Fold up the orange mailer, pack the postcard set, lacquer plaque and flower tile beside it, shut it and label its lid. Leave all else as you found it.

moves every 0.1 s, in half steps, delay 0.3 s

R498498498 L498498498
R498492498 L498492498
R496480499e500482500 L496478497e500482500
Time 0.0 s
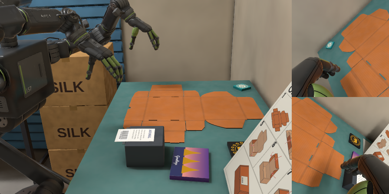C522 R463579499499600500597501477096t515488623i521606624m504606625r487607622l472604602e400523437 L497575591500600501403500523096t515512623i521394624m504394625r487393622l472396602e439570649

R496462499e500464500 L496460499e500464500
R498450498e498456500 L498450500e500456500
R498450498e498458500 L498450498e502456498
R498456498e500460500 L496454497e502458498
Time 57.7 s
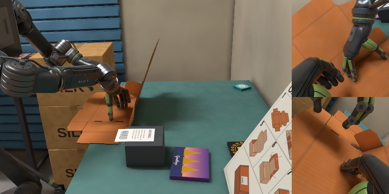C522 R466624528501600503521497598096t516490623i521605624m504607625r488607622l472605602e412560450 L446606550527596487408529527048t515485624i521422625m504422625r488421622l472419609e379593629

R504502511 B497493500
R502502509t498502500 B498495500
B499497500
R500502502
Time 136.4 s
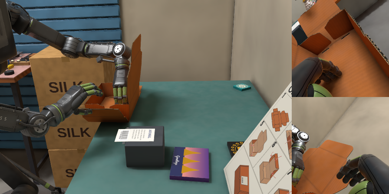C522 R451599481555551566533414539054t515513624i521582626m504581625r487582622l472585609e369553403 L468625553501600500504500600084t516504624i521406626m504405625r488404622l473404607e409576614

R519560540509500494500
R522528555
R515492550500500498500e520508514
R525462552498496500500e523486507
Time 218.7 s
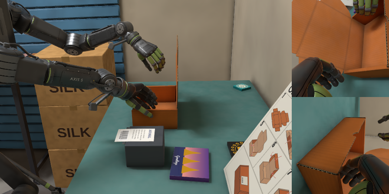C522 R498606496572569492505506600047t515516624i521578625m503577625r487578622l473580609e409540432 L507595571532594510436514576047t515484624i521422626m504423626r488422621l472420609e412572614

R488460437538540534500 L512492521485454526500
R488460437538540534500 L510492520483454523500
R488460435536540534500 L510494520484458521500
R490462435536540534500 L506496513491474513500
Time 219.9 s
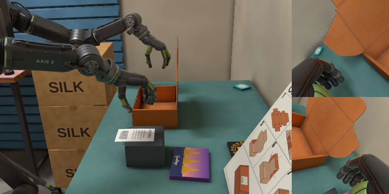C522 R494589458515598510588482544047t515516624i521578625m503577625r487578621l473580609e397526417 L511594578500600500404500527047t515484624i521422626m504423626r488422621l472420609e419566607

R534508443493556517500e546490558
R521502465494536509500
hold
hold
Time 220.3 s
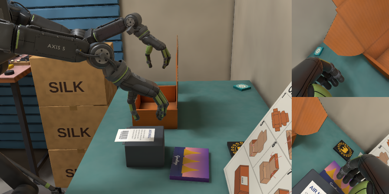C522 R502592443501600501600499496047t515516624i521578625m503577625r487578621l473580609e405521427 L511593578500600500404500527047t515484624i521422626m504423626r488422621l472420609e418566607

R496498501
hold
hold
R498500502 L498498502
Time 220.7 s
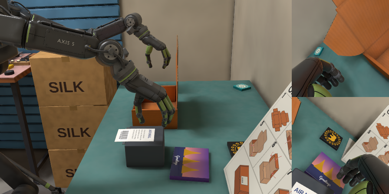C522 R503592441500600500600500491047t515516624i521578625m503577625r487578621l473580609e406521428 L511594578500600500404500527047t515484624i521422626m504423626r488422621l472420609e418566607

R498500502
hold
hold
R496498501 L496498501
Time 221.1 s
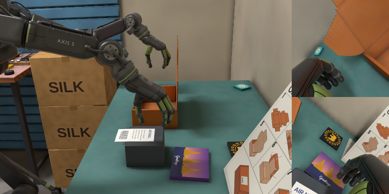C522 R503593441500600500600500491047t515516624i521578625m503577625r487578621l473580609e407521428 L511594578500600500404500527047t515484624i521422626m504423626r488422621l472420609e418566608

L495498503
R493498503 L495498503 B501499500
L493496503 B502499500
R493498503 L491496502 B503499500
R491498504 L491498504 B504498500
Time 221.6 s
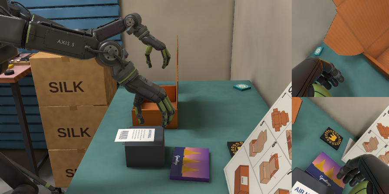C522 R503593441500600500600500491047t515516624i521578625m503577625r487578621l473580609e406521428 L511594579500600500404500527047t515484624i521422626m504423626r488422621l472420609e418566608

R488496508 L491498506 B505498500
R486498508 L489498506 B505498500
R486498509 L486498508 B506497500
R484496509 L484498509 B507496500
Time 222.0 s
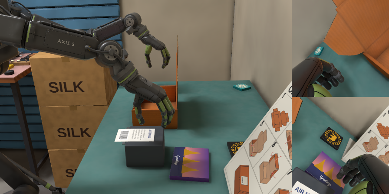C522 R503593441500600500600500491047t515516624i521578625m503577625r487578621l473580609e407520426 L510594579500600500404500527047t515484624i521422626m504423626r488422621l472420609e419567608

R484496509 L484498509 B508496500
R482500509 L482498511 B508496500
R482498511 L480498510 B509496500
R479496512 L479498512 B510496500
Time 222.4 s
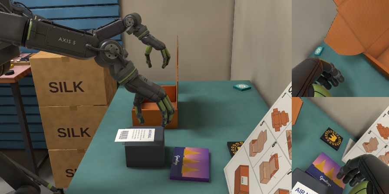C522 R503593441500600500600500491047t515516624i521578625m503577625r487578621l473580609e409518423 L511594579500600500404500527047t515484624i521422626m504423626r488422621l472420609e419569609

R477498514e496486499 L479496514 B510495499
R477500514 L477498514 B510494499
R475496513 L475498511 B511494500
R473496513 L475496513 B512494500
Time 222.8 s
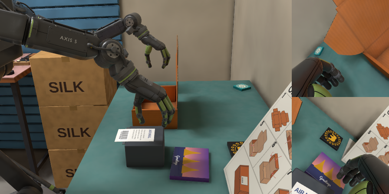C522 R503593441500600500600500491047t515516624i521578625m503577625r487578621l473580609e411516419 L511593579500600500404500527047t515484624i521422626m504423626r488422621l472420609e421571610

R475500515 L475500515 B513494500
R474500517 L474498517 B513494500
R474498517 L473498515 B514494500
R472496517 L470498517 B514494500
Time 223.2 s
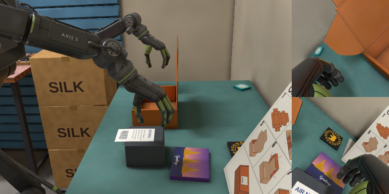C522 R503593441500600500600500491047t515516624i521578625m503577625r487578621l473580609e413513414 L510593579500600500404500527047t515484624i521422626m504423626r488422621l472420609e422573611

R470498517 L470498517 B514493500
R470498517e494490497 L470498519 B514493500
R470498517e496488499 L470498517 B515493500
R470498519 L470498517 B515493499
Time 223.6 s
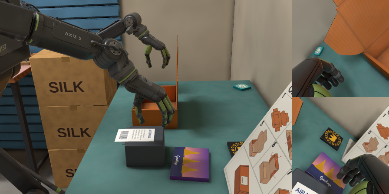C522 R503593442500600500600500491047t515516624i521578625m503577625r487578621l473580609e417512409 L510594579500600500404500527047t515484624i521422626m504423626r488422621l472420609e423574613

R470498519 L470500517 B515492499
R468498516 L470498519 B515492500
R468498518 L468498518 B516492500
R468498518 L468498518 B516493500
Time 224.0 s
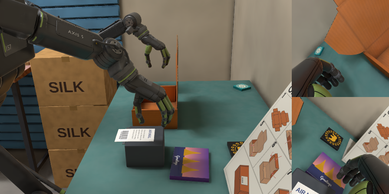C522 R503593441500600500600500490047t515516624i521578625m503577625r487578621l473580609e421510404 L510594579500600500404500527047t515484624i521422626m504423626r488422621l472420609e424575614

R470498519 L470498519 B515493500
R469498521 L470498519 B515493500
R469498521e498494500 L468498518 B516492500
R470498517e498492502 L468498518 B516492500
